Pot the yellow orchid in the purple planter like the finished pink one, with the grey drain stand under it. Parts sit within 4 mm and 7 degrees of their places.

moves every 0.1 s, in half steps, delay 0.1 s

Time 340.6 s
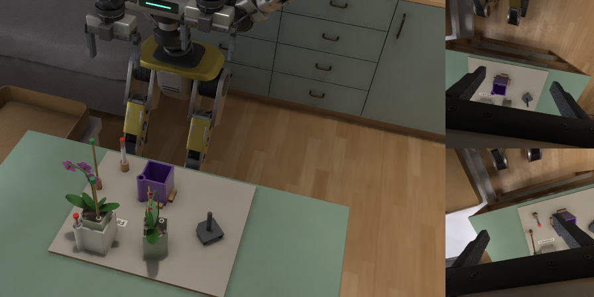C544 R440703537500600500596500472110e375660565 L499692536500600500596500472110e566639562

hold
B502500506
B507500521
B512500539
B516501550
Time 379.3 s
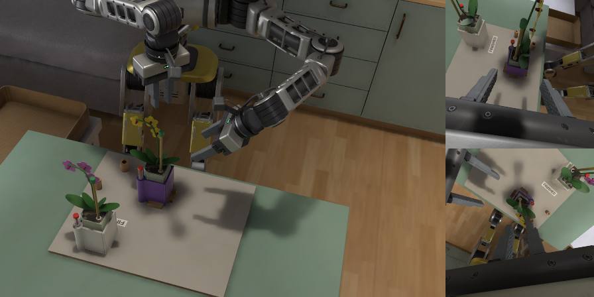C544 R475692484498600501419499442022e432658537 L497721482432571517524500597074e572688534

hold
hold
hold
hold
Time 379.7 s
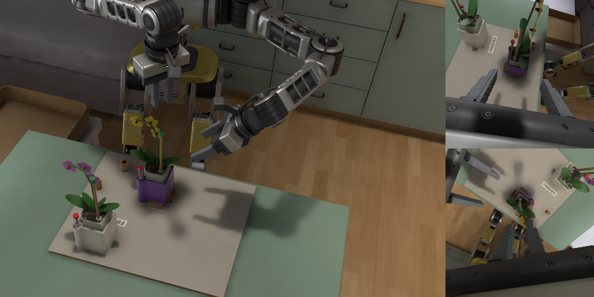C544 R475692484498600501419499442022e432658537 L497721482432571517524500597074e572688534

done
